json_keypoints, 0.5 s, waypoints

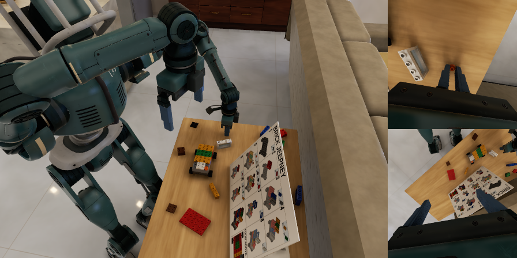R 416 15 505, 0 0 -100, 0 100 0, 110. L 324 439 21, 0 0 -100, -35 94 0, 14. Base. Camera 723 -373 929, -42 58 -70, 83 56 -3
{"right": {"points": [416.4, 14.9, 625.3, 416.5, -50.1, 505.2, 416.5, 79.9, 505.3]}, "left": {"points": [324.0, 438.9, 141.1, 318.4, 454.2, 21.1, 330.2, 422.8, 21.2]}, "base": [0.0, 0.0, 0.000]}

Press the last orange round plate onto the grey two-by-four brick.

{"right": {"points": [416.4, 14.7, 625.0, 416.5, -50.3, 505.0, 416.5, 79.7, 505.0]}, "left": {"points": [324.0, 437.8, 138.6, 320.2, 446.9, 18.6, 327.4, 428.3, 18.6]}, "base": [0.1, 0.0, 0.000]}
